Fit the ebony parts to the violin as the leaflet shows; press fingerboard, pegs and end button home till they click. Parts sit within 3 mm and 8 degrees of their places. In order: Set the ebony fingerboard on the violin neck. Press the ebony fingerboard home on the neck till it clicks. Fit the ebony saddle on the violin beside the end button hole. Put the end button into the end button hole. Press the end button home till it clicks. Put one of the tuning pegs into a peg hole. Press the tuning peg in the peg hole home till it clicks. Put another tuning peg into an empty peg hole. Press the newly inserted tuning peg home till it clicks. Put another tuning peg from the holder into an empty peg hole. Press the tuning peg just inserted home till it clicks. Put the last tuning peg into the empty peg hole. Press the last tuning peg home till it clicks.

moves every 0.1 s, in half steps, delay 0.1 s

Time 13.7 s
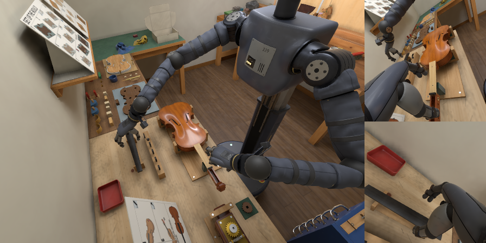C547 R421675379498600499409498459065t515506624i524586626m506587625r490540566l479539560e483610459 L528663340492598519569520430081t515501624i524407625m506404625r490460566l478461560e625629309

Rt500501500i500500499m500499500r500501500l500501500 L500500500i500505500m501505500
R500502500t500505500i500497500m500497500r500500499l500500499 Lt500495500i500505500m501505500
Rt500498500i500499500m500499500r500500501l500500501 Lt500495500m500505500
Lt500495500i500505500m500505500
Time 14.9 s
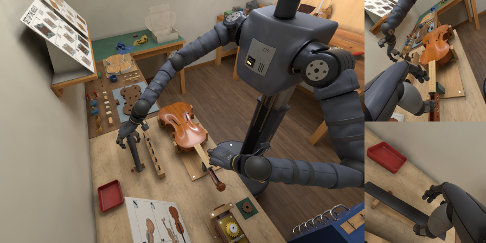C547 R422678379498600499409497459059t515510624i524584625m506584625r490540566l478539560e484612458 L528663340492598519569520430046t515485624i524426626m506422625r490460566l478461560e625629309

Lt500496500i500505500m500505500
Lt500496500i500505500m500505500
Lt500496500i500505500m500505500
Lt500496500i500506500m500505500
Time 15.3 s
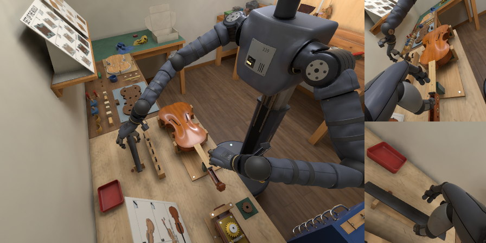C547 R422678379498600499409497459059t515510624i524584625m506584625r490540566l478539560e484612458 L528663340492598519569520430035t515480624i524432626m506428625r490460566l478461560e625629309

Lt500496500i500506500m500505500
Lt500496500i500506500m500505500
Lt500495500i500506500m500505500
Lt499495500i500506500m500505500
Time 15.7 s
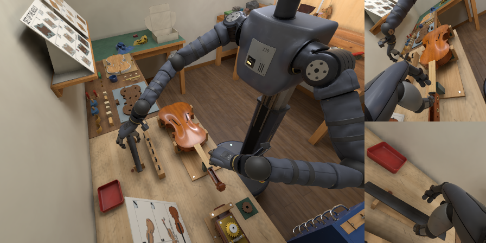C547 R422678379498600499409497459059t515510624i524584625m506584625r490540566l478539560e484612458 L528663340492598519569520430024t516476624i524439626m506435625r490460566l478461560e625629309

Lt499495500i500506500m500505500
Lt500495500i500506500m500505500
Lt500495500i500506500m500505500
Lt500495500m500505500
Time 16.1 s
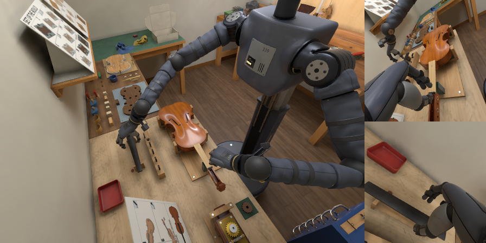C547 R422678379498600499409497459059t515510624i524584625m506584625r490540566l478539560e484612458 L528663340492598519569520430012t515470624i524446626m506441625r490460566l478461560e625629309

Lt500495500m500505500
R500504500t500505500i500495500m500495500 Lt500495500m500505500
R500518500 Lt500495500m500504500
R500532500499500498500i500495500m500495500 Lt500495500m500503500
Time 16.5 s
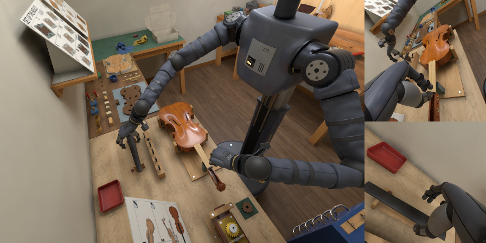C547 R422679379498600499409497459058t515510624i524583625m506583625r490540566l478539560e484612458 L528663340492598519569520430001t515464625i524450626m506447626r490460566l478461560e625629309

R502542501t500504500i500495500m500495500 Lt500495500
R502544501t500504500i500495500m500495500 Lt500497499i499501499m500502499
R500532500t500504500i500495500m500495500 Lt500494498i499503499m500503498r500500498l501500499
R500518500t500504500i500495500m500495500 Lt501492497i499504498m500504498r500500497l501500497
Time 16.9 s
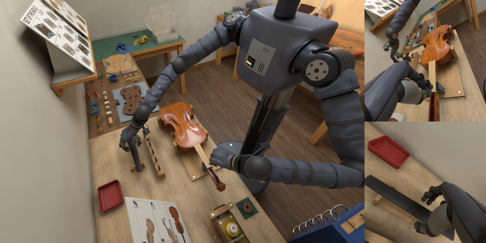C547 R422687379499600499409498459045t515516624i524576625m506576625r490540566l478539560e486615455 L528663340492598519569519430000t515460625i524450626m506449626r490460566l478461560e625629309

Rt500504500i500495500m500495500 Lt500496499i500502499m500502499
Rt500504500i500495500m500495500 Lr500500497
Rt500504500i500495500m500495500 Ll500500498
R499500502t500504500i500495500m500495500 Lr500499498l500499498
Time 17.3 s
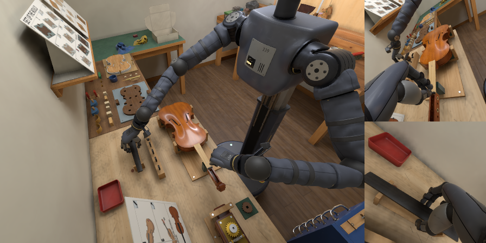C547 R422690379499600499409498459035t515521624i524570625m506570626r490540566l478539560e487616454 L528663340492598519569520430000t515459624i524450625m507450625r490460563l479461557e625629309

Rt499500500i500495500m500499500
Rt500503499i500499499m500498499 Lr500499499
R500500500t500508498i499498499m500497498r500500498l500500498
Rt501514497i499496498m500495498r500500497l501500497
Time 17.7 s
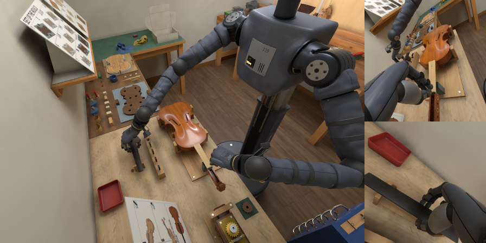C547 R422690379499600499409498459031t515521625i524567626m506568626r490540566l478539560e487616454 L528663340492598519569520430000t515459624i524450625m507450625r490459561l479460555e625629309

R500498500
R500490500i500495499r500500497l501501497
R500482500t501511498m500494498r500500497
R500472500l500500498
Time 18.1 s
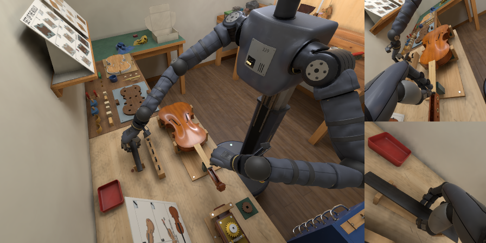C547 R422689379499600499409498459029t515523624i524567625m506568625r490540563l479539556e487616454 L528663340492598519569520430000t515459624i524450625m507450625r490459561l479460555e625629309

R500468500i499494499r500500497l500500498e488482511
R500474500
R500484500r500501497l500501498
R500492500
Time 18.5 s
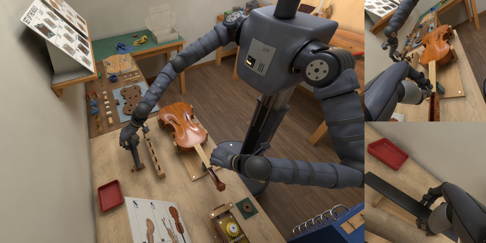C547 R422683379498600499409498459029t515523624i524567625m506568625r490540559l479540554e485613457 L528663340492598519569520430000t515459624i524450625m507450625r490459561l479460555e625629309

hold
Rr499501498l500501498
hold
R506496500
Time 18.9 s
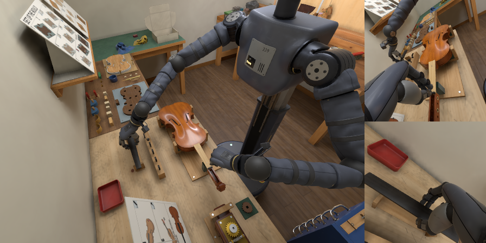C547 R422682379499600499409498459029t515523624i524567625m506568625r490541557l478541552e485613457 L528663340492598519569520430000t515459624i524450625m507450625r490459561l479460555e625629309

R520484502502500501500r500502499
R537470502504500501500
R562456502503500503500
R586452498505500504500
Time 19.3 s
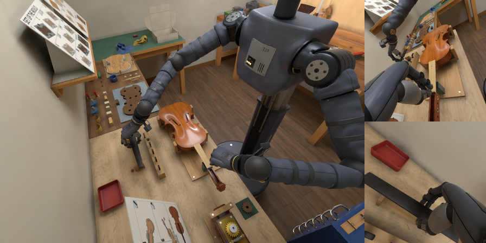C547 R426679379498600500409498459029t515523624i524567625m506568625r490543556l478542551e484612460 L528663340492598519569520430000t515459624i524450625m507450625r490459561l479460555e625629309

R604460495506500502500e493494523
R615470490506500502500e497498510
R620480487506500502500e504506495
R625484487506500502500e508512481
